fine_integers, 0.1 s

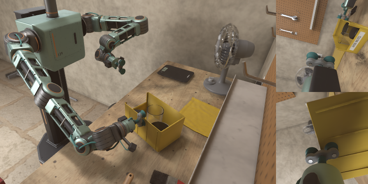R 753 -186 123, 32 95 -3, 0 -3 -100, 0. L 524 -5 215, 95 -31 2, 3 0 -100, 40. Camera 1047 -749 681, -41 72 -56, 85 52 4
75333,-18634,12315,-15853,2588,-2590,0,52431,-487,21537,-10212,14198,-14477,4000

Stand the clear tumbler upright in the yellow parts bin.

75281,-18574,12366,-15597,2577,-2684,4000,52387,-474,21527,-10215,14196,-14486,4000
